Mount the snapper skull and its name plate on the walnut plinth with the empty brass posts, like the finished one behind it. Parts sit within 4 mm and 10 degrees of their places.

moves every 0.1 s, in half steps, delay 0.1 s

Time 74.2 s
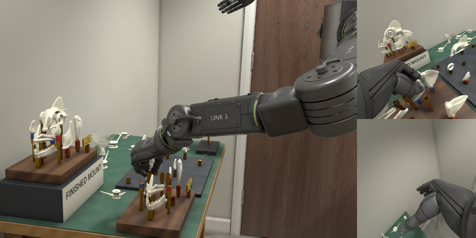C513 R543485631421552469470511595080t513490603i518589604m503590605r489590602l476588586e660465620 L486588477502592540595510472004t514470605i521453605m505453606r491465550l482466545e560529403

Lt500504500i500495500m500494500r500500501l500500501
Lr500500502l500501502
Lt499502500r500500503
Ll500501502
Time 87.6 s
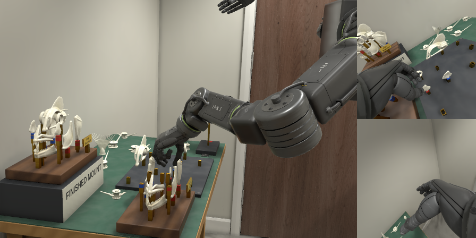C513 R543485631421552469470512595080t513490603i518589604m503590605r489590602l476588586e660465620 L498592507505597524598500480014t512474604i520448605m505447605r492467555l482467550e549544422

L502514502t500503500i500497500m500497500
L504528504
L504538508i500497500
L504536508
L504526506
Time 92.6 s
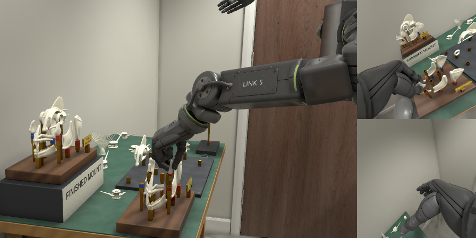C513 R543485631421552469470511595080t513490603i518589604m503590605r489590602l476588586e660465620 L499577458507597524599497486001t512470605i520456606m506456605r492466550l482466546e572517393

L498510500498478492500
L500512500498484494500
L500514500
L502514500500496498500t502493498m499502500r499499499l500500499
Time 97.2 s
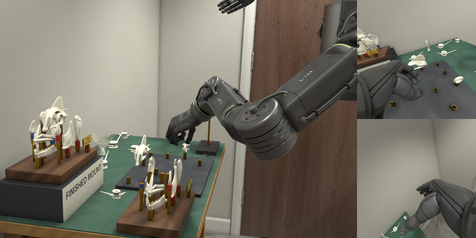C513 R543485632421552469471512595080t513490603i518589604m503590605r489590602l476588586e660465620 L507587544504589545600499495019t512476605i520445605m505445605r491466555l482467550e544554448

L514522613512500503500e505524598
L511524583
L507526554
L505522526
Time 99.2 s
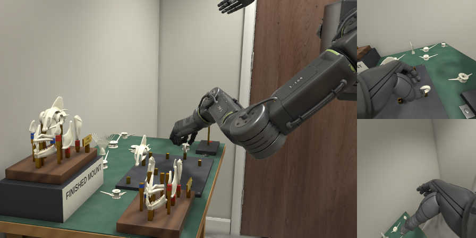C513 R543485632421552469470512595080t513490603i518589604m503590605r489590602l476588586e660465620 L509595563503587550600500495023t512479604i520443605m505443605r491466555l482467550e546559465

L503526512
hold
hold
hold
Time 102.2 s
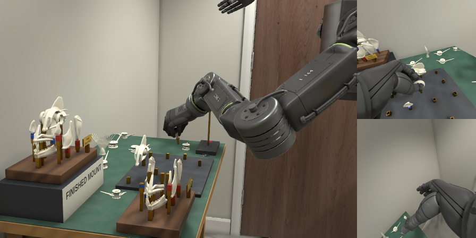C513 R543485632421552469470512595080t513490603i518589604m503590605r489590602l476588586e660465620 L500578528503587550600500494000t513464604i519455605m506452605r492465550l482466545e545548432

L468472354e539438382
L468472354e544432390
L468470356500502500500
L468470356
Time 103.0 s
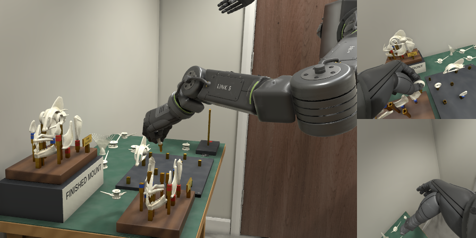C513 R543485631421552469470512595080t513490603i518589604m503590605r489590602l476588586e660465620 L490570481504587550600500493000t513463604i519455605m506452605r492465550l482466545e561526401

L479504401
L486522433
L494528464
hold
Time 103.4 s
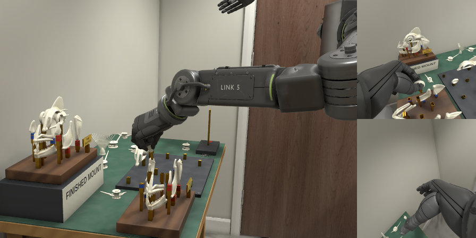C513 R543485631421552469470511595080t513490603i518589604m503590605r489590602l476588586e660465620 L487572468504586550600499493000t513464604i519455605m506452605r492465550l482466545e566522397

hold
hold
hold
hold
hold
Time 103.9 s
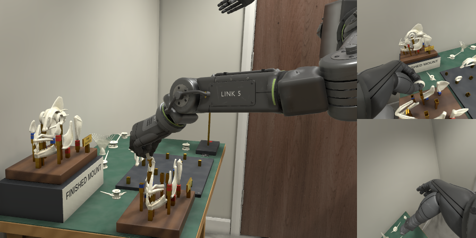C513 R543485631421552469470511595080t513490603i518589604m503590605r489590602l476588586e660465620 L487573468504587550600499493000t513464604i519455605m506452605r492465550l482466545e566522397

L502500502
hold
L502498502
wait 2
L504502500500500506500
L506506498499500514500
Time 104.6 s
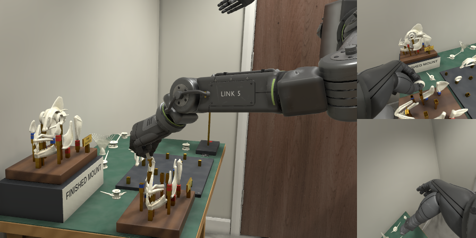C513 R543485631421552469470511595080t513490603i518589604m503590605r489590602l476588586e660465620 L487573468504587550600500493000t513464604i519455605m506452605r492465550l482466545e566522397

L508510498499498520500
L508512498499498518500
L506512500499500512500
L504512500500500508500
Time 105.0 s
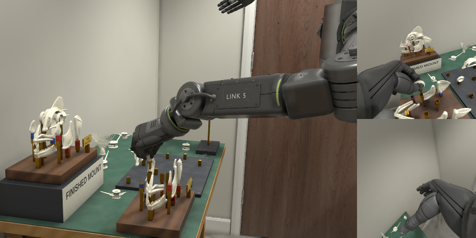C513 R543485631421552469470511595080t513490603i518589604m503590605r489590602l476588586e660465620 L487575468496587549599509494000t513464604i519455605m506452605r492465550l482466545e568523396

L502514500
L502514500
L502514500
L504514500
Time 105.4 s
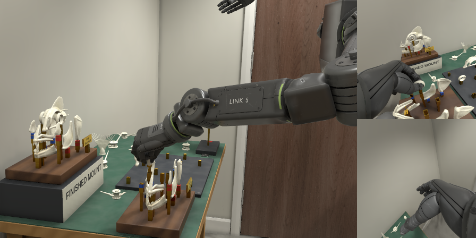C513 R543485631421552469470511595080t513490603i518589604m503590605r489590602l476588586e660465620 L487577468494587549599511494000t512464604i519455605m506452605r492465550l482466545e568524397

L502514500
L502512500
hold
hold
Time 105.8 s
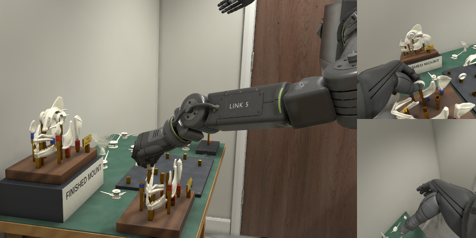C513 R543485631421552469470511595080t513490603i518589604m503590605r489590602l476588586e660465620 L487579468494587549599511494000t512464604i519455605m506452605r492465550l482466545e568525397

hold
Lt500497499i500502500
Lt500499500i500501500m500501500
L502498500t500501500i500499500m500499500
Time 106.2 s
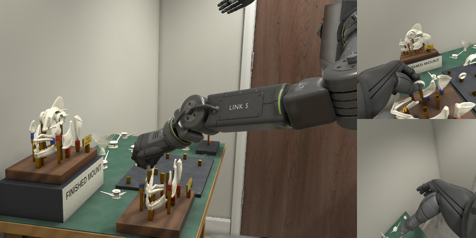C513 R543485631421552469470511595080t513490603i518589604m503590605r489590602l476588586e660465620 L487580468494587549599511494000t512464604i520454606m506452605r492465550l482466545e568525397

Lt500501500
Lt500502500i500498500m500498500
Lt500503500i500497500m500498500
Lt500506500i500495500m500495500
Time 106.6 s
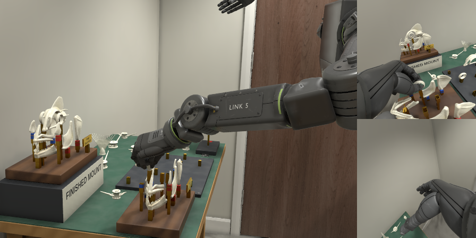C513 R543485631421552469470511595080t513490603i518589604m503590605r489590602l476588586e660465620 L487580468494587549599511494003t512466604i520452605m506449605r492465550l482466545e568525397

Lt500515500i500490500m500491500r500501502l500501502
Lt500512500i500493500m500493500r500501504l500501503
Li500495500m500497500
Lt500502500m500501500r500500503l500500503
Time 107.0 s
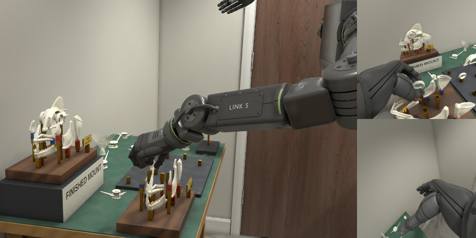C513 R543485631421552469470511595080t513490603i518589604m503590605r489590602l476588586e660465620 L487580468494587549599511494022t512478604i520444605m506443605r492466554l482467548e568525397

hold
Lr500500502
L502496500
L502494500
L502482500
L502466504
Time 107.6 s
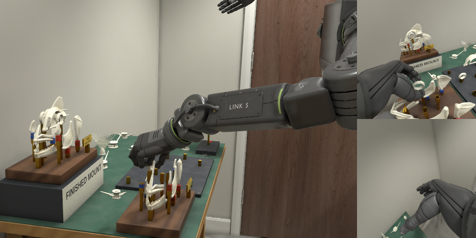C513 R543485631421552469470511595080t513490603i518589604m503590605r489590602l476588586e660465620 L487579468494587549599511494022t512478604i520443605m506444605r492466555l482467550e568525397

L507458524
L515458551
L523478583500504498500e471522522
L526498606500508494500e458538536
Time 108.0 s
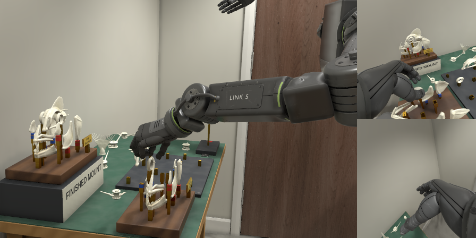C513 R543485631421552469470511595080t513490603i518589604m503590605r489590602l476588586e660465620 L488573472494587549599511494022t512478604i520443605m506444605r492466555l482467550e567525398

L529518620500510492500e449552549
L531530624501512490500
L531536626500512492500
L531538624500512492500
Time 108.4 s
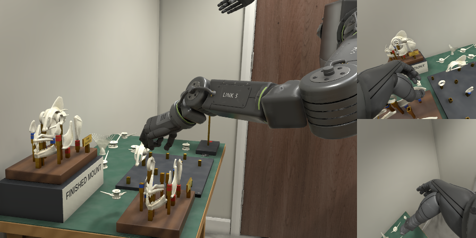C513 R543485631421552469471512595080t513490603i518589604m503590605r489590602l476588586e660465620 L493576492500587549599506488022t512478604i520443605m506444605r492466555l482467550e558534407

L531540622500512492500
L530542618501512490500
L526546604
L523548587e478546569
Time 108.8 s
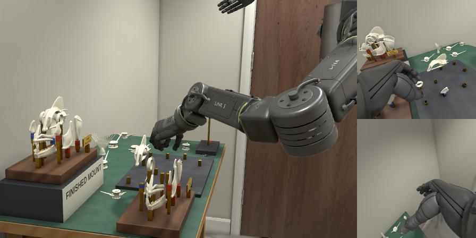C513 R543485631421552469471512595080t513490603i518589604m503590605r489590602l476588586e660465620 L498584514509587549598501481022t512478604i520443605m506444605r492466555l482467550e551544420

L519546559
L512544535
L505532514
hold
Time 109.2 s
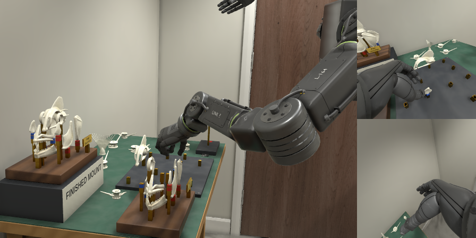C513 R543485632421552469470512595080t513490603i518589604m503590605r489590602l476588586e660465620 L500591522510587549598500480022t512478604i520443605m506444605r492466555l482467550e550550427

hold
L502500498
hold
hold
hold
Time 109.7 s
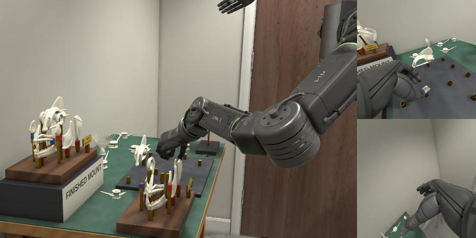C513 R543485631421552469470512595080t513490603i518589604m503590605r489590602l476588586e660465620 L500592522510587549598500480022t512478604i520443605m506444605r492466555l482467550e551550427

hold
L500498496
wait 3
L504514506t500499500i500501500m500501500
L505530514
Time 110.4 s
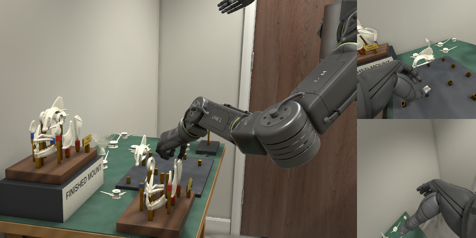C513 R543485631421552469470512595080t513490603i518589604m503590605r489590602l476588586e660465620 L500593522510587549598500480021t512478604i520444605m506444605r492466555l482467550e551550427

L507540518
L507538518
L505526512
hold
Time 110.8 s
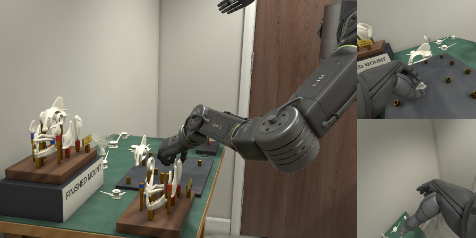C513 R543485632421552469470512595080t513490603i518589604m503590605r489590602l476588586e660465620 L501599525510587549598500480020t512477604i520444605m506445605r492466555l482467550e552554430

hold
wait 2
Lt500495500i500505500m500505500
hold
Li500505500m500505500
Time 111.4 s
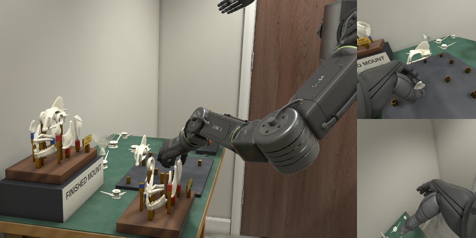C513 R543485632421552469470512595080t513490603i518589604m503590605r489590602l476588586e660465620 L501599525510587549598500480016t512475604i520446605m506447605r492466555l482467550e552554431

Lt500496500i500505500m500505500
Lt500496500i500505500m500505500
Lt500496500i500506500m500505500
Lt500496500i500506500m500505500
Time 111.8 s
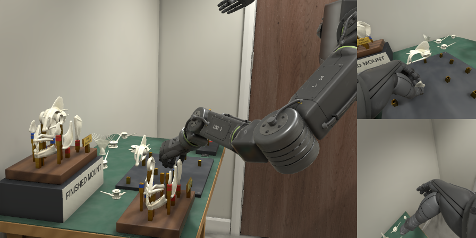C513 R543485632421552469470512595080t513490603i518589604m503590605r489590602l476588586e660465620 L501599525510587549598500480003t513469604i520453606m506454605r492466555l482467550e552554431

Lt500495500i500505500m500505500
L502488498t500498499i500502499m499501499
L502472498t501494497i499503498m499502498r500500498l501500499
L500450492i499502498l501500498
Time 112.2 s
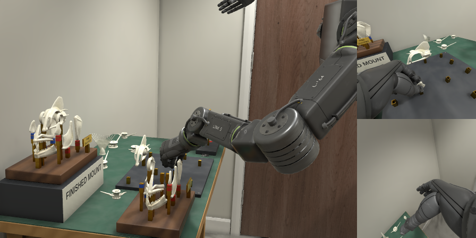C513 R543485631421552469470512595080t513490603i518589604m503590605r489590602l476588586e660465620 L501599525510587549598500480000t512469605i520457606m505455606r492466555l482467549e552554430

L495432478t501490497i500502499m500505498r500500497
L487424449t501491498m500505499l500500498e489448453
L478426419
L470432392r500500498l500500498
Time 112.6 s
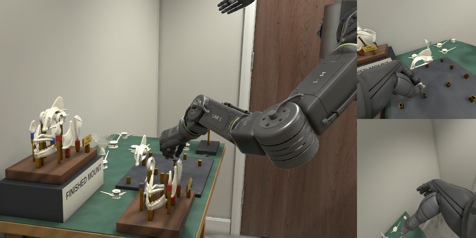C513 R543485632421552469470512595080t513490603i518589604m503590605r489590602l476588586e660465620 L499587519509587549598500481000t512469605i520459605m505456606r492466552l482467547e550547424

L469438380
L467440376500502500500
L467440378
L467440378t502491498r500499499l500499499
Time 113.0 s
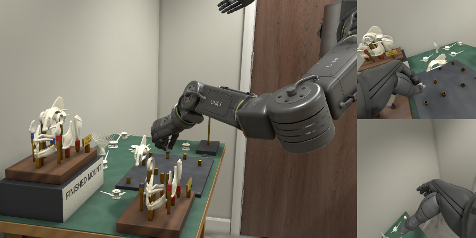C513 R543485631421552469470511595080t513490603i518589604m503590605r489590602l476588586e660465620 L494577499510587549598500480000t512469605i520459605m505456606r492466551l482467546e554535410

L467440376
L467440376
L465442376
L467458376
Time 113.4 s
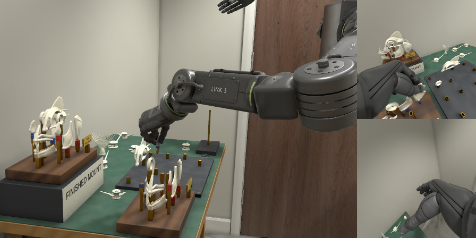C513 R543485631421552469470512595080t513490603i518589604m503590605r489590602l476588586e660465620 L489568482510587549598500480000t512469605i520459605m505456606r492465550l482466545e561524401

L467480378
L474514398
L484550435
L494568470
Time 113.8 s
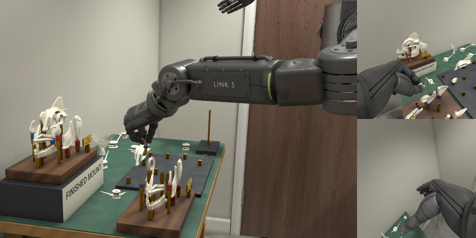C513 R543485631421552469470511595080t513490603i518589604m503590605r489590602l476588586e660465620 L483567462510587549598500480000t512469605i520459605m505456606r492465550l482466545e565521397

L498568492
L502548498
L502526500
hold
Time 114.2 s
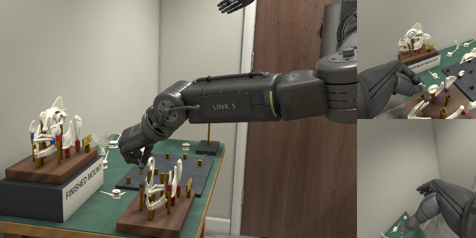C513 R543485631421552469470512595080t513490603i518589604m503590605r489590602l476588586e660465620 L483577461510587549598500480000t512469605i520459605m505456606r492465550l482466545e565524398

hold
L502500500
hold
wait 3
L504498502t502490497m499505497
